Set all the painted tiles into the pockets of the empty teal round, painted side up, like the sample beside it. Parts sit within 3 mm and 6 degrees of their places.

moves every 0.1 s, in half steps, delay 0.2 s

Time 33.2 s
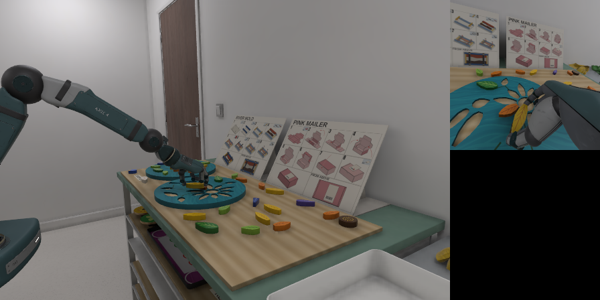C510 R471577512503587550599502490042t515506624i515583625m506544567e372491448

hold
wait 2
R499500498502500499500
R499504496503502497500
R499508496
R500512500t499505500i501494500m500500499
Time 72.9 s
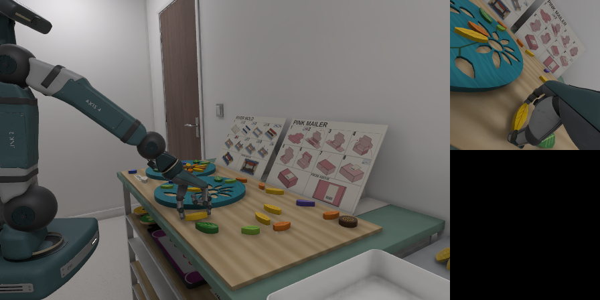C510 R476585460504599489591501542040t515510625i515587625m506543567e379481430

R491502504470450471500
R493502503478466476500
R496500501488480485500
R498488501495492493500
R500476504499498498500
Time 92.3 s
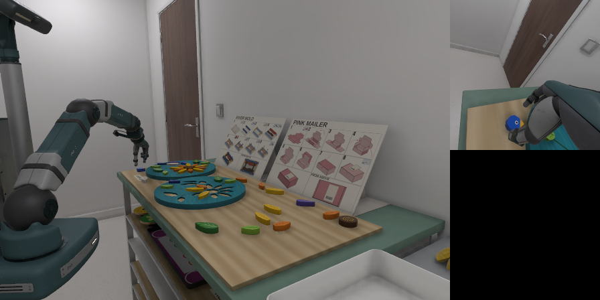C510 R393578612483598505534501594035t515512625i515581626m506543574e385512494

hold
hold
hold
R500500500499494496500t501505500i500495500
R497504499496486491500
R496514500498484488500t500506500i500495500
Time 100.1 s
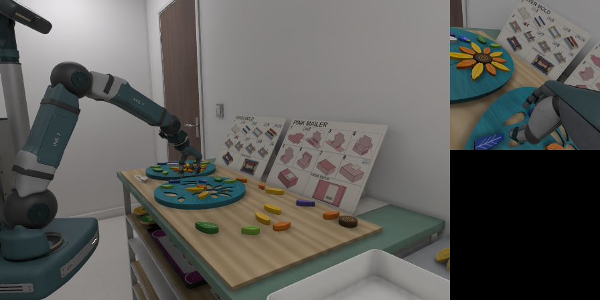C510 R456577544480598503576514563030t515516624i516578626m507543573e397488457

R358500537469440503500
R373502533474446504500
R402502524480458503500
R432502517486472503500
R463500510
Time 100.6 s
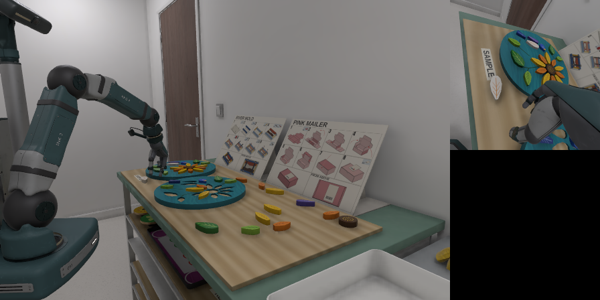C510 R424577551485594468538535586029t515516624i516577626m507543574e392490463

R484500504498496501500
hold
hold
hold
R497500497504500499500t500496500i500504500
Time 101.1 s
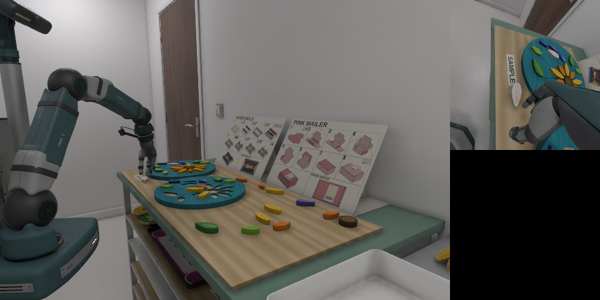C510 R415577553489591461527541587029t515516624i516577626m507543574e390491467

R496504495506500498500
R495512493507500497500
R496522495506500498500
R499524496504500499500
R497520499
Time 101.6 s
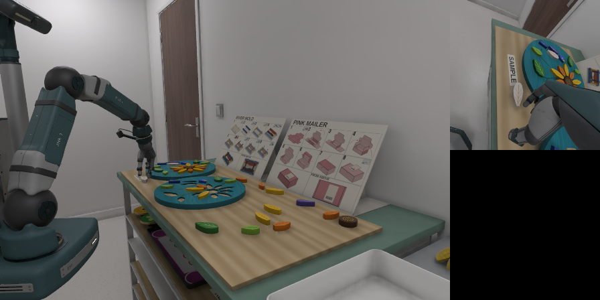C510 R414579552490593464527537589034t515513624i516581626m507543574e389490465

R486512497500496500500
R472504494500494500500
R466498494500494500500
R467498498500492500500
R465500503500492500500
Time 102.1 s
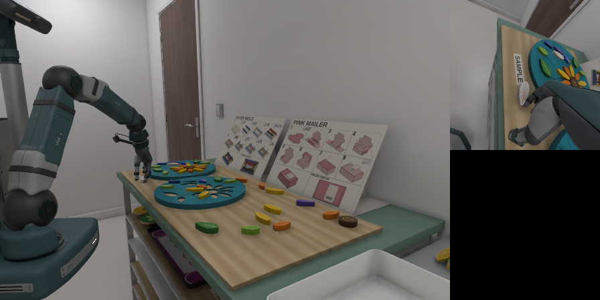C510 R409582551492593465524536590035t515512624i515581626m507543574e387489463

R464500507500492500500
R466500513500492500500
R470500518500494500500
R472500523500494500500
R475498524500494500500
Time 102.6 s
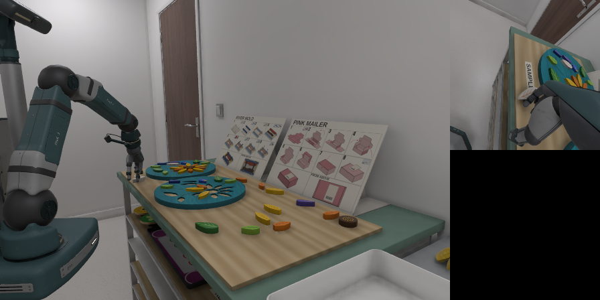C510 R402582553494593465518536592035t515512624i515581626m507543574e385489464

R484490515
R493478505
R500470500502498499500
R502468506505494496500
R503476514511484494500
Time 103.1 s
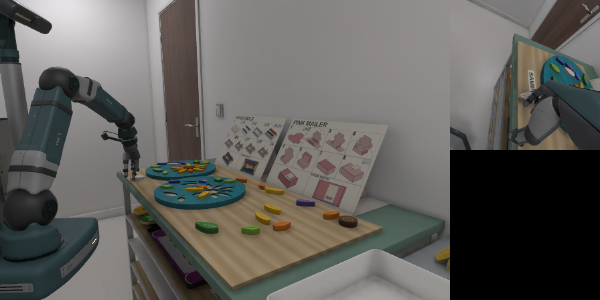C510 R398579556495593464515536592035t515512624i516581626m507543574e384490466

R504486522515474488500
R506494528521466483500
R508498531528460477500
R508500531531460473500
R507502529531462473500
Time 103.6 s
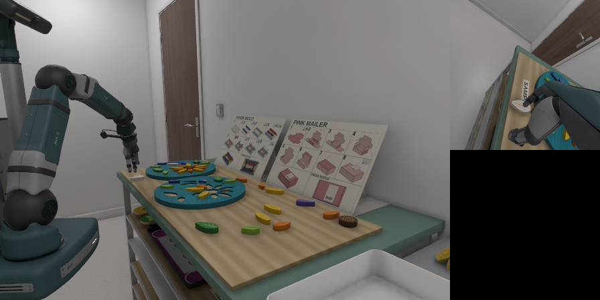C510 R400575562511597478497522597035t515512624i515581626m507543574e384489464

R507510523527468475500
R505518518522476479500
R502522510515486488500
R500520504
R500512500502500499500
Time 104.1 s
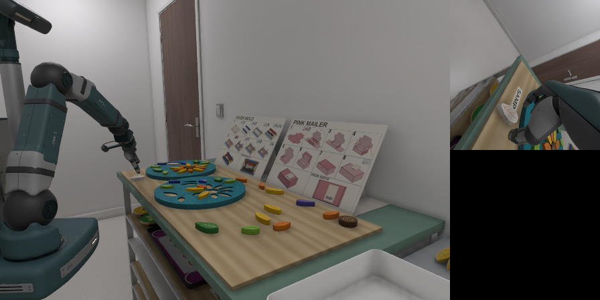C510 R402578570535593508471503596035t515512624i516581626m507543574e383488461

hold
hold
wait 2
R499502503499504503500t500506500i500495500
R500506504498508507500
R498514505497510510500
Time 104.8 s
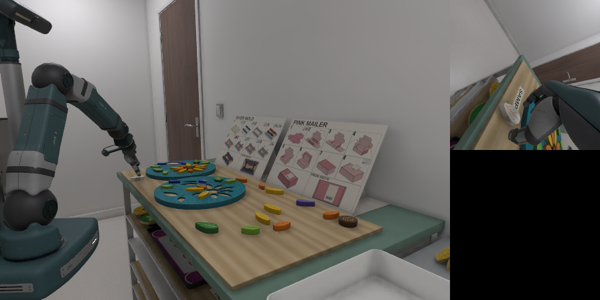C510 R402580570536593509471501596035t515512624i516581626m507543574e383488461

R498520505497508508500t500504500i500494500
R499522503t500504500i500494500
R500516500i500494500
R499510498t500504500i500494500
Rt500504500i500494500
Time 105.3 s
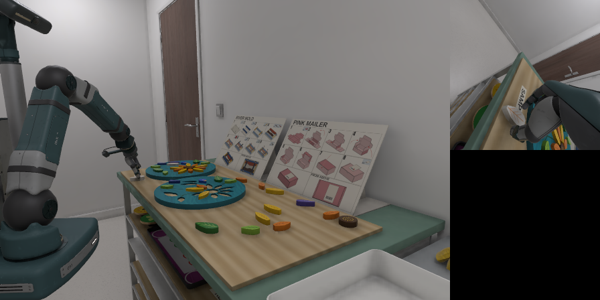C510 R402584571531595505477502597024t515519624i516573626m507543574e383489465

R500500500t500504500i500493500
Rt500504500i500493500
Rt500505500i500493500
Rt500504499i500495498m500500499
Rt500506499i501494498m500500497
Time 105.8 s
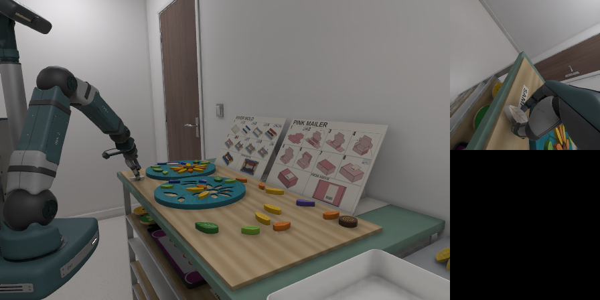C510 R402585571531595505477502597015t515524625i515565626m507543574e383490465

hold
Rm500500497
Rm500500497
hold
R499500498502494495500m500500497
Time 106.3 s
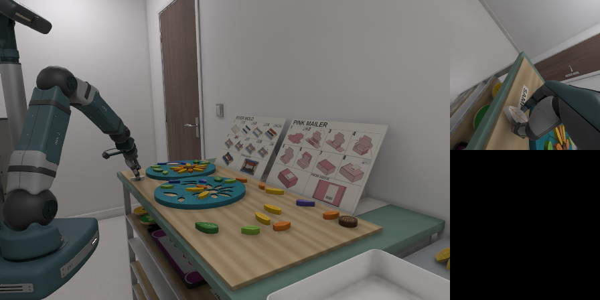C510 R402585571531595505477502597014t515524625i516564626m507543571e383490465

R497502499506486487500
R497502497507478480500
R497502497507476478500m500501498
R497498497504482483500
R499492498503490492500
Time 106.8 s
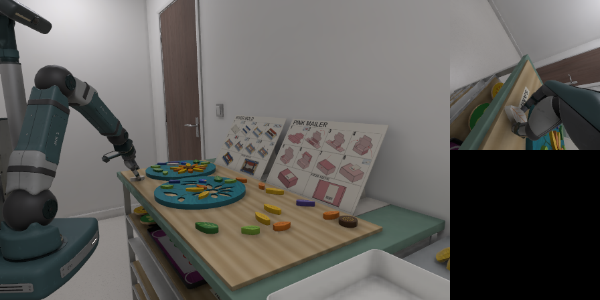C510 R402585571541590515463501593015t515524625i516564626m507544567e383489464

R500476500
R503464497500500500500
R517460489500504500500
R537464480501510502500
R564478465499516503500
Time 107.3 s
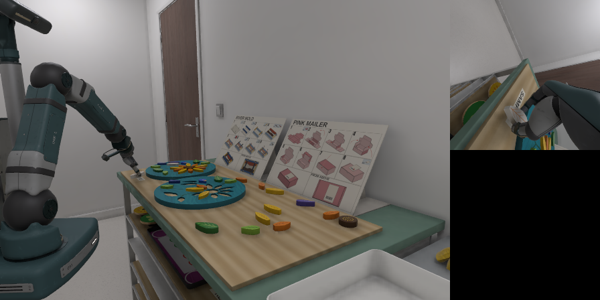C510 R402579571543588517460502592015t515524625i516564626m507545566e382488461

R589488451499522503500
R610496439500528504500
R625498429498534505500
R634500426498536505500
R636500425499536503500
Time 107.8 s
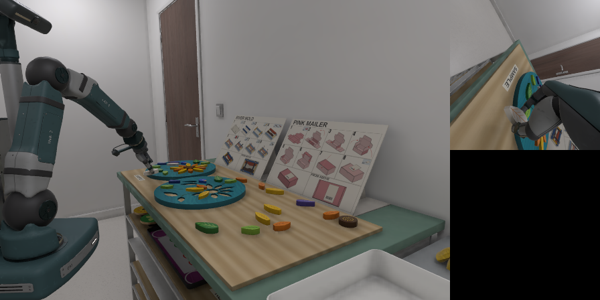C510 R423575559543590509479501598015t515524625i516564626m507545566e385485453

R631500429499534503500
R620500433499532503500
R601504445499526503500
R579508455500520500500
R549510471500512500500
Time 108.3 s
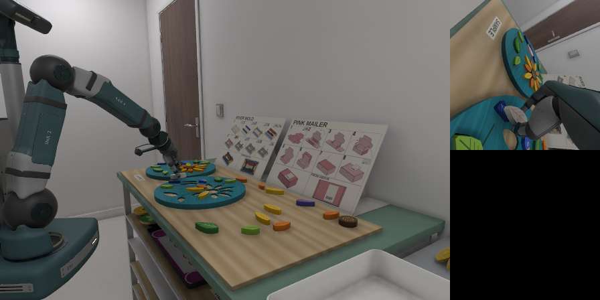C510 R455575541540591495509501600015t515524625i516564626m507545566e390485449

R524510484500506500500
R511506494
hold
hold
hold
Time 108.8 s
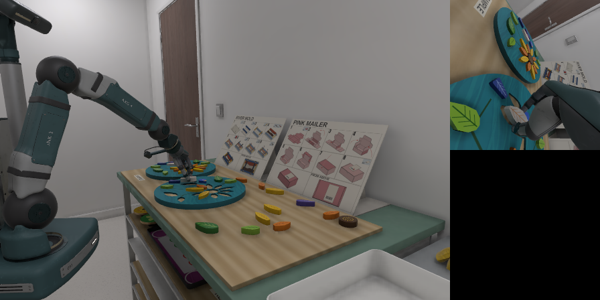C510 R463578536539592492517501599015t515524625i516564626m507545566e393485450

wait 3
R499500503
R499502503498500501500
R499506503
R499510503498500501500
R499514503
R499514503500500500500
